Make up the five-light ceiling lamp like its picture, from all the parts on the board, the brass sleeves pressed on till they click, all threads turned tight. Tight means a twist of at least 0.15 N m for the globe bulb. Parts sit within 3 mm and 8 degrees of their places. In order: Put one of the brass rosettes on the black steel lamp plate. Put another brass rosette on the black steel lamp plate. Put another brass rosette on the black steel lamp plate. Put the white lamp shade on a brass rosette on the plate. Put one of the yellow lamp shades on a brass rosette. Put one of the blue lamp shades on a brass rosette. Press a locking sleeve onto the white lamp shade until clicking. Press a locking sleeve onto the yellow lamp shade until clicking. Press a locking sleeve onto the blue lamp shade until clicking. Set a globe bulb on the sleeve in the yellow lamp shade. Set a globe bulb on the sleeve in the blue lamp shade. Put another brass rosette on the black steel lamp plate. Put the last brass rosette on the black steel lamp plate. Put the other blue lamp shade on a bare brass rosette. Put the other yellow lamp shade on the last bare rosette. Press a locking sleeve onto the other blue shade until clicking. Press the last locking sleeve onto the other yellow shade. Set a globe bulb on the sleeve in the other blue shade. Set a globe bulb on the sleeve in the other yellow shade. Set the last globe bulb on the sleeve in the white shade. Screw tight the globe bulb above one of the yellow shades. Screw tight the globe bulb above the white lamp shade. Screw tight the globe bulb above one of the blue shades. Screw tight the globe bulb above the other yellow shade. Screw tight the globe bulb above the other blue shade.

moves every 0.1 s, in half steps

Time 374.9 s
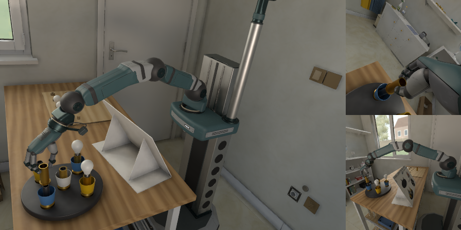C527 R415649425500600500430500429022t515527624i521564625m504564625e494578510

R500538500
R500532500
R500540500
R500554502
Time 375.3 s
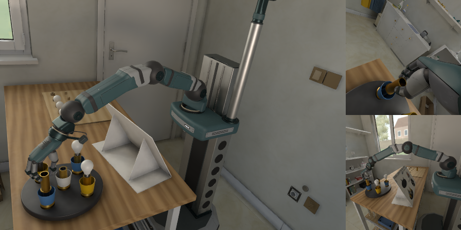C527 R415658425500600500430500429022t515527624i521564625m504564626e493581509

R500560502
R500556502
R500542500
R500528500
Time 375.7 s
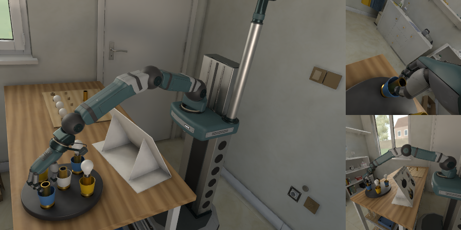C527 R415669425500600500430500429022t515527624i521564625m504564625e492586507

R500512500
R500504500
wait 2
Rt500504499i500497499m500498499
Rt500499500i500499500m500499500
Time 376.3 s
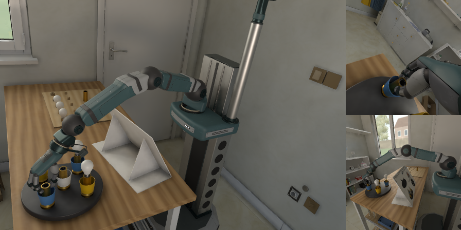C527 R415669425499600500430499429023t515526624i521564625m504564625e492587507

Rt500498500i500502500m500502500
Rt500497500i500505500m500504500
Ri500504500m500504500
hold
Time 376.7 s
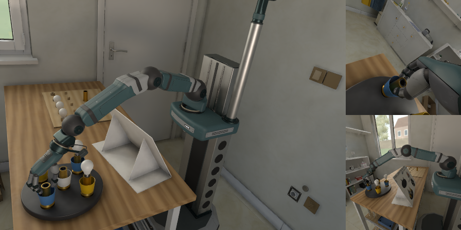C527 R415670425499600500430499429029t515523624i521568625m504567625e492587507

Rt500501500i500502500m500503500
Rm500502500
R500492500
R500482500
R500474502
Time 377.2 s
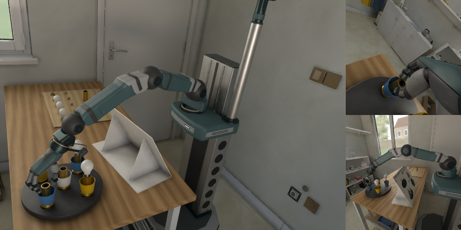C527 R415668425499600500430499429031t515524624i521570625m504570626e492586507

R500472502
R500478502
hold
hold
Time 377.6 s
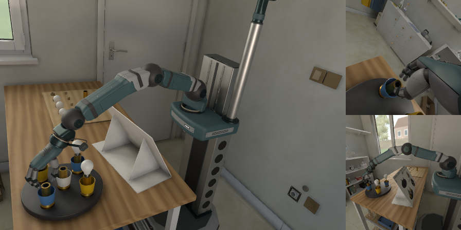C527 R415664425499600500430499429031t515524624i521570625m504570626e492584508

hold
Rt500505500i500495500m500494500
hold
Ri500495500m500494500
Rt500504500i500495500m500495500
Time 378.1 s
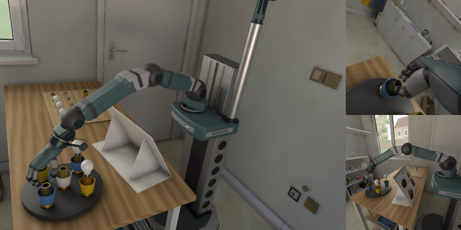C527 R415664425499600500430499429021t515529624i521565625m504564626e492584508

Rt500504500i500496500
hold
Rt500503499i500497499m500498499
Rt500499500i500499500m500500499
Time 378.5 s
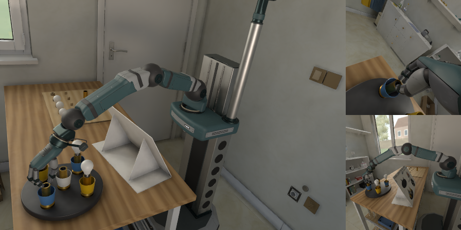C527 R415664425499600500430499429013t515533624i521560625m504560625e492584508

R500504500t500500501
R500510500m500501500
R500516500t500501500
R500520500
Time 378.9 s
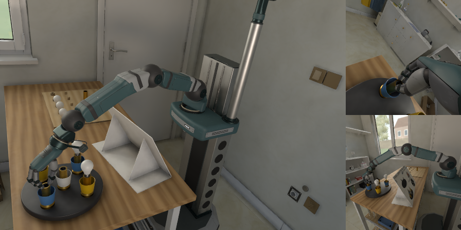C527 R415665425499600499430499429013t515532625i521561625m504561624e492584508

R500528500m500500501
R500536500502500498500
R502530502
R502514502t500502500m500502502
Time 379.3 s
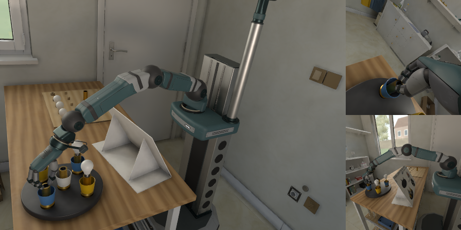C527 R415666425499600499430499429014t515532624i521560625m504560624e492586507

R502500502
R502490502m499502502
R500488502m499502502
R500492500m500500501
